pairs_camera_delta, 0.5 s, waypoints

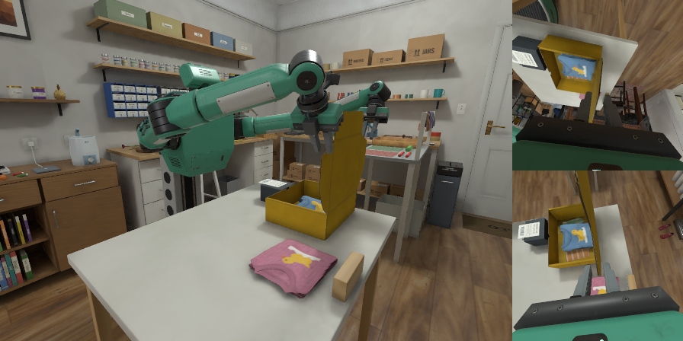R 177 -60 632, 35 69 63, 79 14 -59, 22. L 446 -139 967, -35 91 -23, 79 15 -59, 22. Base. Camera 401, 0 -97 -25

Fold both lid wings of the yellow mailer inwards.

R: position x=+15 y=+42 z=+34 rotation rx=-0.3 ry=+0.0 rz=-0.2 grip=-9 | L: position x=-23 y=+55 z=-18 rotation rx=+0.0 ry=-0.1 rz=+0.2 grip=-9 | base forward=+0 left=+0 turn_left=+0.0
